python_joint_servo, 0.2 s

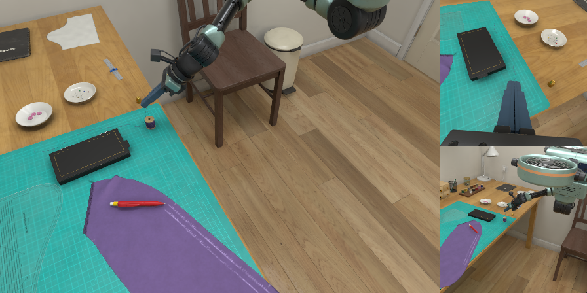R joints 85 92 -109 118 34 -57 -97, 524 -240 103, 64 -33 -70, -46 -89 0, 0. Torso joints 499. Camera 663 477 732, -30 -57 -76, -88 47 0
arm.servo_j([1.475, 1.601, -1.906, 2.056, 0.594, -1.000, -1.689])
arm.gripper.move(0.000)
torso.move(0.499)

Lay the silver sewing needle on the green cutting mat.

arm.servo_j([1.477, 1.611, -1.896, 2.063, 0.609, -1.003, -1.693])
